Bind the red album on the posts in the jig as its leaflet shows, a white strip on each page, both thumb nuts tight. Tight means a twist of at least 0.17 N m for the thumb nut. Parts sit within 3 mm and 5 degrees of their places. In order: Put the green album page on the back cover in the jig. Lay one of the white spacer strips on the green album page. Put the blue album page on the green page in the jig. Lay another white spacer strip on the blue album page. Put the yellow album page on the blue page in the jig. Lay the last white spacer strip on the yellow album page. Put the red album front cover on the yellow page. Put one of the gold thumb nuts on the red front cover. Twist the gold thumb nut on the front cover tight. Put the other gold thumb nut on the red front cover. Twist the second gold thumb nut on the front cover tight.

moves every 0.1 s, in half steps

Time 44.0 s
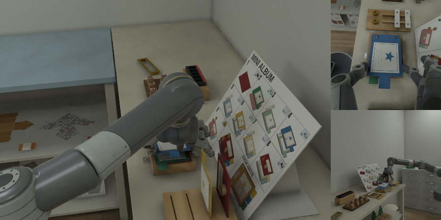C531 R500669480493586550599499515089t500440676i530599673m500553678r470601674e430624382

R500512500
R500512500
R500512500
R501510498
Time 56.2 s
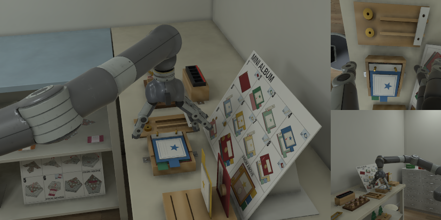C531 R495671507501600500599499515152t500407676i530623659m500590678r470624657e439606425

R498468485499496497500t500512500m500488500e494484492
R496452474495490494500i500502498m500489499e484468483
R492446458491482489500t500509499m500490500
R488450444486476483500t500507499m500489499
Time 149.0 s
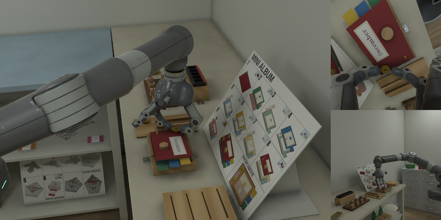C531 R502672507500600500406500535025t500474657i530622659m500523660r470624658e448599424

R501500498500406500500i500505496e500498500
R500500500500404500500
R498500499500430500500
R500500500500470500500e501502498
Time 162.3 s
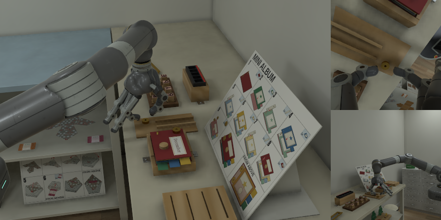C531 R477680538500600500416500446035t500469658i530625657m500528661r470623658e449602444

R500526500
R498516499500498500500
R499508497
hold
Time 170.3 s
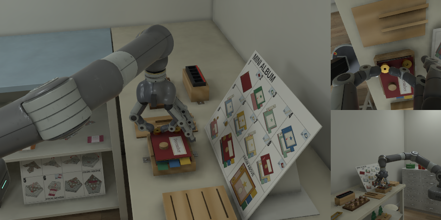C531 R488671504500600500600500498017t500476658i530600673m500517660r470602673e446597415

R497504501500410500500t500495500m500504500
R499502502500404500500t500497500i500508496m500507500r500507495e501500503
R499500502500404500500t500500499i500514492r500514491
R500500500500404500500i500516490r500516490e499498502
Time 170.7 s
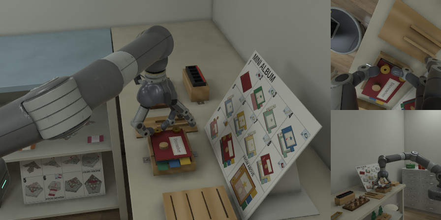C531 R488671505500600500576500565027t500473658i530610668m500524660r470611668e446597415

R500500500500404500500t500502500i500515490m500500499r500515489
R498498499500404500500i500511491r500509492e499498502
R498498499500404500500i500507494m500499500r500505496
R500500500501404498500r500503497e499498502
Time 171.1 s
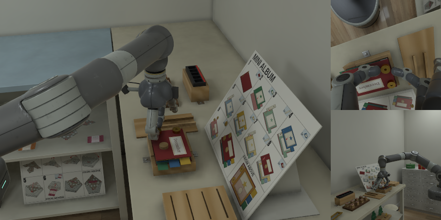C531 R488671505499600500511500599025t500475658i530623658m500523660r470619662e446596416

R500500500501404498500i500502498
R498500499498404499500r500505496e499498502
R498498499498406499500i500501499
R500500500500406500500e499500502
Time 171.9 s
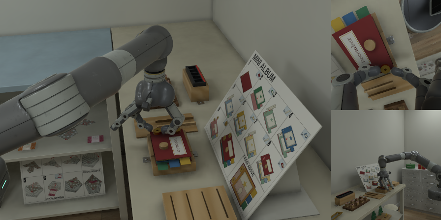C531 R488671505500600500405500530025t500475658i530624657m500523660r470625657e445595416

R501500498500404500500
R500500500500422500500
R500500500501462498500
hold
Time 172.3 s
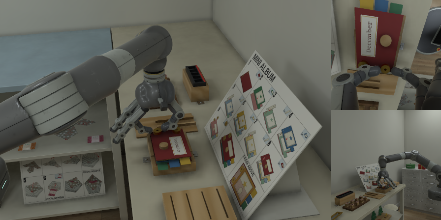C531 R488671504500600500403500476025t500475658i530624657m500523660r470625657e445594416

hold
hold
R500498500500504500500t500505500m500495500e504506499
R500498500499514502500
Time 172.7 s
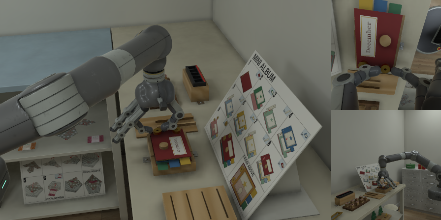C531 R488671504500600500402500479021t500477658i530624657m500521660r470625657e445595415

R502500501499546502500m500495500
R499500502500580500500t500500499m500498499e501500503
R498502499498594499500t500501498i500497503m500496497r500497503
R501502498500596500500t500502498i500496503m500495497r500495504e503504499
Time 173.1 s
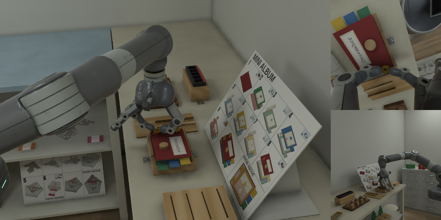C531 R488671505500600499407500537017t500478657i530623658m500518659r470624658e445595416

R500500500500596500500i500495504m500496499
R500500500500596500500t500503499i500495504m500496499e502504501
R500500500500596500500m500495499r500496503
R502500501500596500500t500504498i500496503m500494498r500495504e503506499
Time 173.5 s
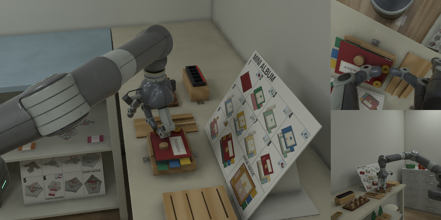C531 R488671505500600500457500590016t500478658i530618662m500518660r470618662e445595416

R502502501500596500500t500505498i500495504m500493497r500494505
R502502501500596500500t500506498i500495504m500492497r500495504e501504496
R500502500500594500500i500495504m500491496r500495503
R500502500502594501500t500507497i500494504r500496502e501504496
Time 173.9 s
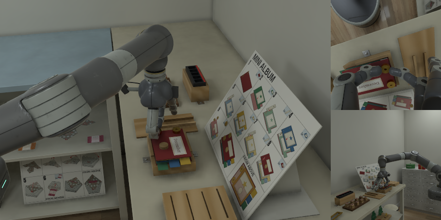C531 R488671505500600500528500596016t500478658i530612667m500518660r470611667e446596416

R500502500500596500500i500494504m500490495r500496503
R500502500500596500500i500494504m500489495r500494503e503506497
R500502500500596500500t500508496i500494504m500488494r500493504
R501502498500596500500i500494503m500487494r500494504e502508494
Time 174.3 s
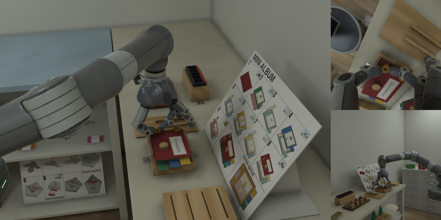C531 R488671505500600500586500552016t500478658i530605671m500518660r470604671e446596416

R501502498500596500500t500509496i500495503r500494504
R501502498500594500500i500495502r500493504e502506494
R501502498500592500500t500508496i500494503r500496502
R500502500500562500500m500488494r500497501
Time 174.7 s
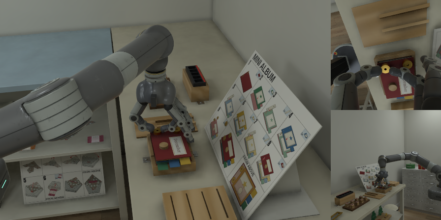C531 R488671504500600500599500485016t500478658i530598675m500518660r470599674e446597415

R500502500500524500500i500496502r500497501
Rt500507496
Rm500489495r500494503
Rt500506497m500491496r500495502
R500502500500498500500t500503499m500496499r500498501
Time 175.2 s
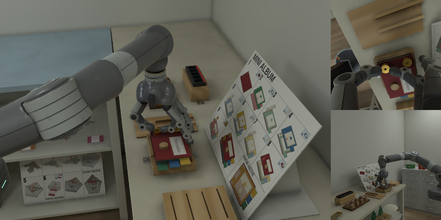C531 R488671504500600500598500481016t500478658i530595676m500518660r470601673e446597415

R500502500500492500500t500499500i500501500m500501500r500501500
R500502500500462500500t500498500m500502500e501504498
R500502500500426500500t500496500m500504500
R500502500500406500500t500496500m500504500r500499500e500500500
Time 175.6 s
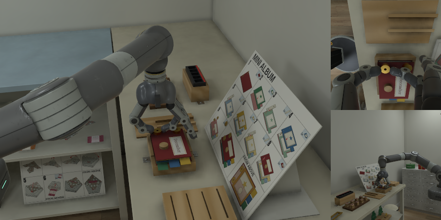C531 R488671504500600500598500519021t500476658i530597676m500520660r470602673e446597415

R499500502500404500500i500499500r500499500
R499500502500404500500i500507496m500502500r500506496e499498502
R499498502500404500500i500516491r500515491
R498498499500404500500t500501500i500522486r500518488e500500500
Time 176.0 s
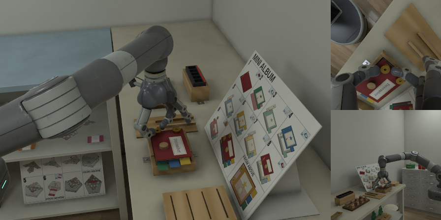C531 R488671505500600500559500580025t500474658i530607670m500523660r470611668e446596415

R498500499500404500500r500514490
R500500500500404500500t500501500i500513490r500510492e499498502
R500500500500404500500
R498500499500404500500i500505496r500504497e499498502
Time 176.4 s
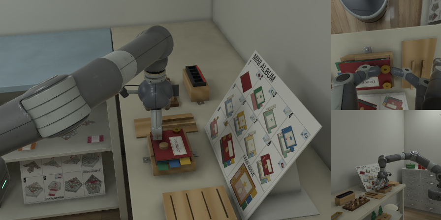C531 R488671505500600500489500599024t500475658i530623659m500523660r470623658e446596415

R498500499500406500500i500503498r500502498
R500500500500406500500e499498502
R500498500498404499500
R500500500498404499500e500500500
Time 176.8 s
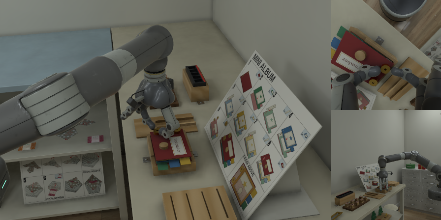C531 R488671505500600500425500566024t500475658i530623658m500523660r470620661e445595416

R498500499501404498500i500502498r500503497
R499500497500404500500i500502498r500503497e499500497
R501498498500406500500r500503497
R500500500500406500500r500503497e500500500
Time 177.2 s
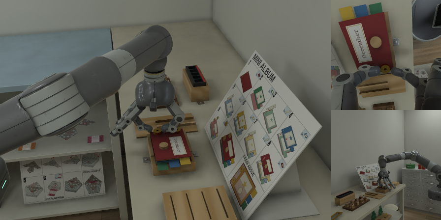C531 R488671505500600500400500499024t500475658i530623659m500523660r470618663e445595416

R501500498500430500500r500506494
R500500500500470500500i500503497
R500500500500494500500r500507494
hold
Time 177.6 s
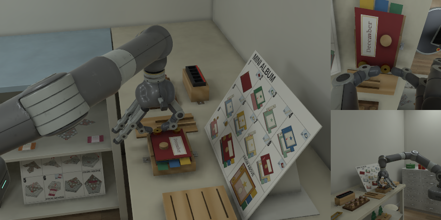C531 R488671504500600500403500476024t500475658i530623659m500523660r470621661e445595416

Rt500501500i500502498m500499500
R500500500500504500500t500505500m500495500
R500500500500508500500
R500500500500532500500m500495500
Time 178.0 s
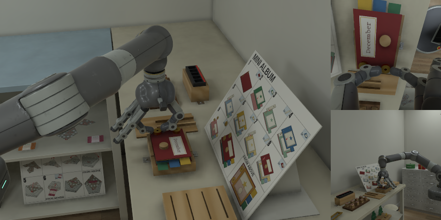C531 R488671504500600500402500482018t500478658i530622660m500520660r470624658e445595416

R500500500500568500500t500501499i500502498m500496498e502502501
R499502502500590500500i500501499r500498501
R500502500500596500500t500503499i500499500m500496498r500497502e502504501
R500502500500596500500t500503499r500497502
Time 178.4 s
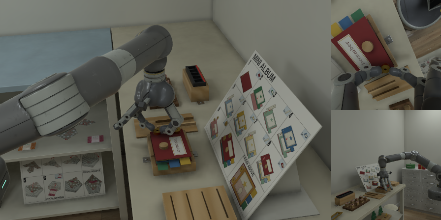C531 R488671505500600500412500547016t500478658i530618663m500518659r470618663e445595416

R500502500500596500500i500501499e503506499
R500502500500596500500r500503497
R500502500500596500500i500504497r500504497e503504499
R500502500500596500500
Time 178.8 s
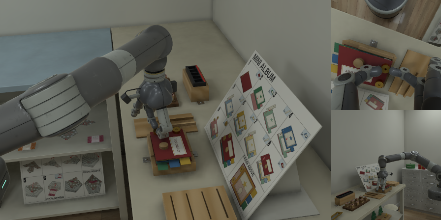C531 R488671505500600500467500594016t500478658i530618663m500518659r470616664e445595416

R500502500502594501500e503506499
R500502500502594501500i500501499
R500502500499596502500e503506499
R500502500500596500500
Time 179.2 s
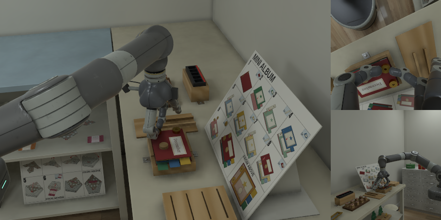C531 R488671505500600500539500592016t500478658i530619662m500518659r470619662e446596416

R500502500500596500500i500499501e503504499
R500502500500596500500
R500502500500596500500e503506497
R500502500500596500500
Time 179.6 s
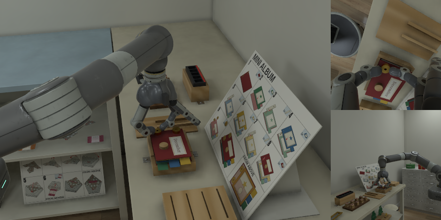C531 R488671504500600500591500542016t500479658i530618663m500518659r470619662e446597415

R500502500502596501500
R500502500500594500500e502506494
R500502500500576500500i500501499r500499500
R500502500500538500500
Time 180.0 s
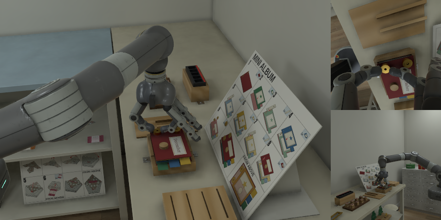C531 R488671504500600500598500481016t500479658i530618663m500518659r470618663e446597415

R500502500500510500500
Rr500497502
hold
R500502500500496500500t500502499i500501499m500498499r500498501
R500502500500494500500t500501500m500499500r500502499
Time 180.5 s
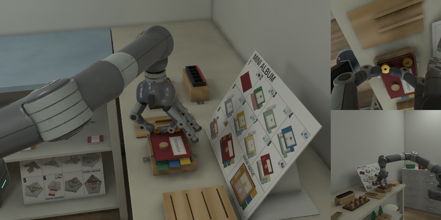C531 R488671504500600500598500480016t500479658i530616664m500518659r470615664e446597415

R500502500500474500500t500498500i500501499m500501500
R500502500501438498500t500497500m500503500e500500500
R499502502500412500500t500496500m500504500
R499500502500402500500m500503500e499500502
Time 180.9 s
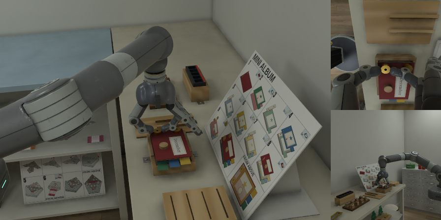C531 R488671504500600500598500521021t500476658i530613666m500521659r470618662e446597415

R499498502500402500500
R500500500500404500500i500507495r500502498e499498502
R500500500500404500500i500509493r500504496
R500500500500404500500i500509492m500501501r500505496e499498502
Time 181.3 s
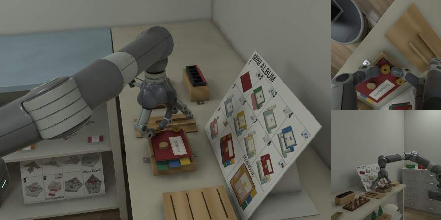C531 R488671505500600500558500582024t500475657i530618663m500522659r470620661e446596415

R500498500500404500500i500506495r500505496
R500500500500404500500e498498499
R498500499500404500500i500502498
R498500499500406500500r500501499e500500500
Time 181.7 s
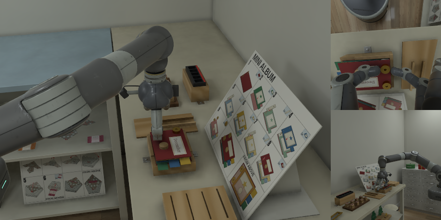C531 R488671505499600500487500599025t500474657i530624658m500523660r470624658e446596416

R498498499501406498500
R500500500500404500500e499498502
R500500500500404500500
R500500500500404500500e500500500
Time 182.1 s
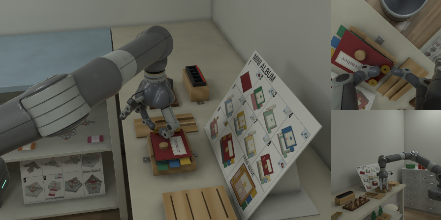C531 R488671505499600500424499565025t500474657i530624657m500523660r470623658e445595416

R499500497501404498500
R501500498501406498500e500500500
R501500498498406499500
R500500500498416499500e499500502
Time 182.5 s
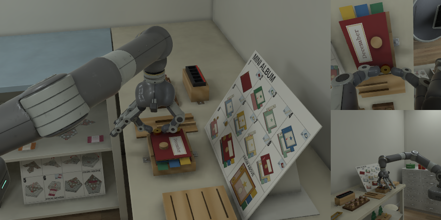C531 R488671504500600500400500497025t500474657i530624657m500523660r470623658e445595416

R500498500500452500500
R500500500
R500500500
hold
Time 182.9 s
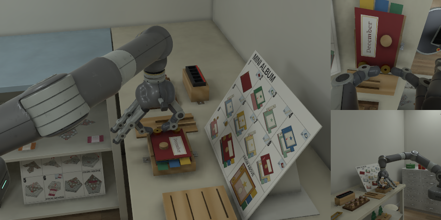C531 R488671504500600500403500476025t500474657i530624657m500523660r470623658e445595416

R500500500500502500500t500505500m500495500
R500500500500506500500
R498500499500520500500m500495500
R498500499500554500500t500499500m500498499r500501499
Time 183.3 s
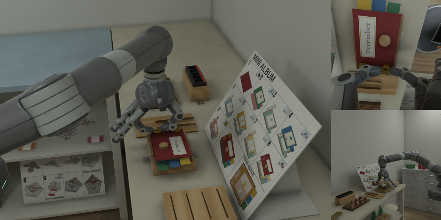C531 R488671504500600500401500483019t500477658i530624657m500519661r470623658e445595416

R500500500500584500500t500502498i500497502m500495497r500499500e503502499
R499500502500594500500t500503499i500495504r500498501
R500502500500596500500i500495504m500496498r500499501e503504499
R500502500500596500500r500501499
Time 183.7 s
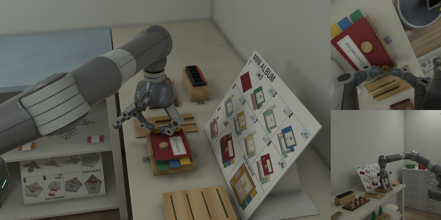C531 R488671505500600500413500549016t500478657i530620660m500518659r470618663e445595416

R500502500500596500500t500503499i500497503m500495498r500502498e501504498
R500502500500596500500i500496503m500494498
R500502500500596500500t500504498i500495504m500493497r500497503e503506499
R500502500500596500500t500505498i500494504m500492497r500494505
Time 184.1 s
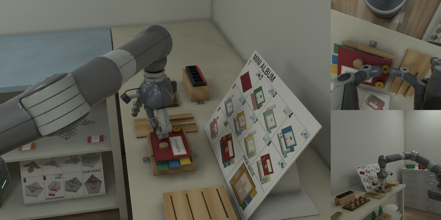C531 R488671505500600499469501595016t500478658i530616664m500517659r470619662e446595416

R500502500502596501500i500495504e503506497
R500502500502596501500t500506497i500495503m500491496r500497502
R501502498500596500500i500495503m500490496e501506496
R500502500500594500500t500507497i500495503m500489495r500498501
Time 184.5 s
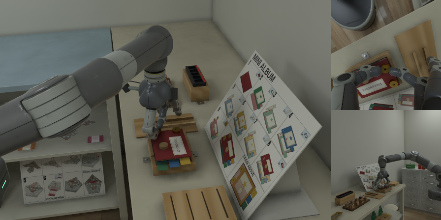C531 R488671505500600500541500591016t500478657i530609668m500517659r470614666e446596416

R500502500502594501500i500495503m500488495r500495503
R498502499502596501500t500508496i500495503m500488494r500493504e503506497
R498502499500596500500i500494503m500487494r500492505
R498502499500596500500t500509496i500494504m500486493r500492505e503506497
